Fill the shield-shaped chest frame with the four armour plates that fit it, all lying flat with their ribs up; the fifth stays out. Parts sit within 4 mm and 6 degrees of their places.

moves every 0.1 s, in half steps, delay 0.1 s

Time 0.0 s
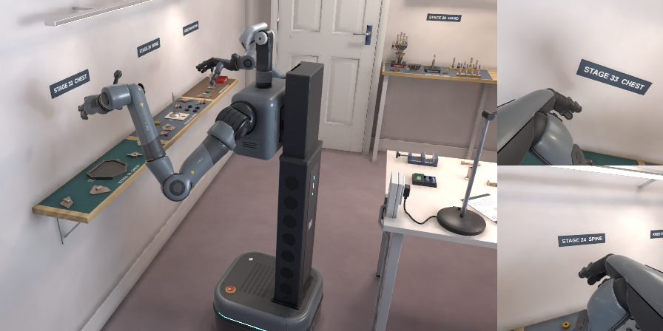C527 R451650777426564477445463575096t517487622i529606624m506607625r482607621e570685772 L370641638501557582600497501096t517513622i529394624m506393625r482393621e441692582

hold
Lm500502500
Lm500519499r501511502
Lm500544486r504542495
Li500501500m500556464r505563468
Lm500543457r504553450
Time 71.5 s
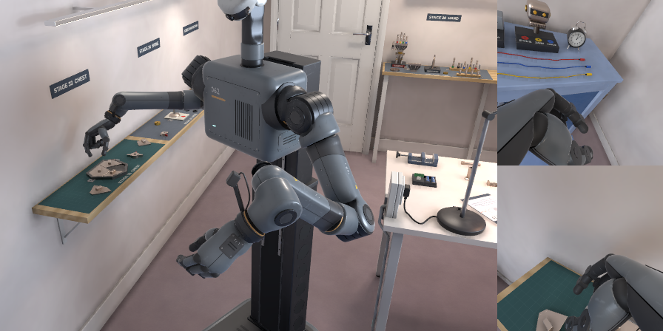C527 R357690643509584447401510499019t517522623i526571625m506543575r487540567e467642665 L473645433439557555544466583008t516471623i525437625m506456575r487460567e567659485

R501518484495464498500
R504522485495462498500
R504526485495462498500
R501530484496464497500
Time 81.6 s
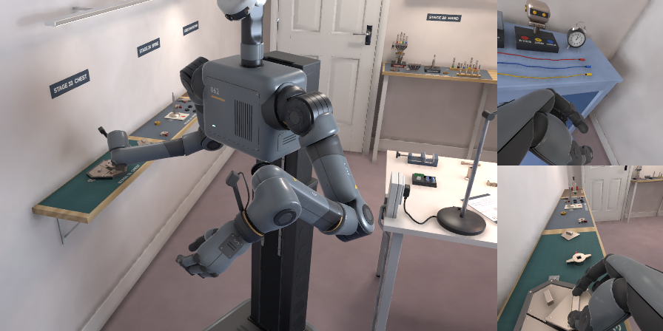C527 R368713668445579526557513581009t516530623i525566625m506545563r486543556e468668636 L473645434439557555544466583008t516471623i525437625m506456575r487460567e567659485

hold
hold
hold
R501498502498502501500
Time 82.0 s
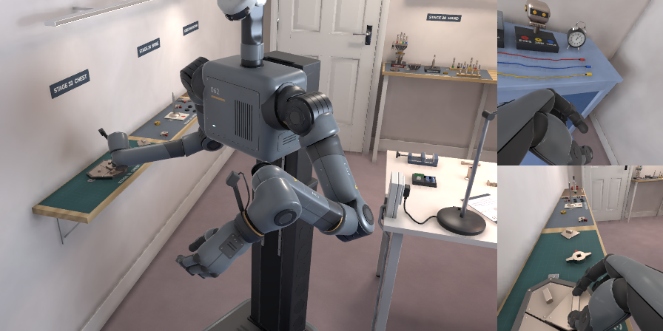C527 R368714668445579526557513581009t516530623i525566625m506545563r486543556e468668636 L473645433439557555544466583008t516471623i525437625m506456575r487460567e567659485

R499500503t505514496
R499502503497502499500
R499504503496504500500
R498506501
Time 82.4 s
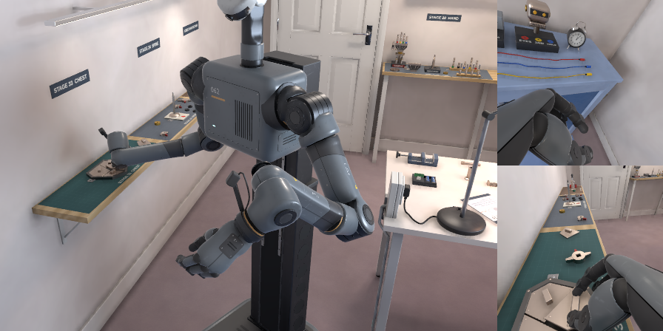C527 R368714669445580525558515580009t517530624i525566625m506545563r486543556e468669635 L473645433439557555544466583008t516471623i525437625m506456575r487460567e567659485

R500508500
R500508500
R501510502
R501510502
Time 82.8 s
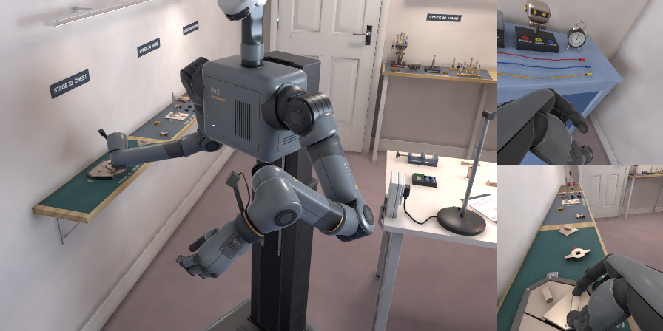C527 R367716669445580525559516580009t518529624i525565625m506545563r486543556e467669635 L473645433439557555544466583008t516471623i525437625m506456575r487460567e567659485

R501510502t502514496
R501512502
hold
hold
R501510502499498498500
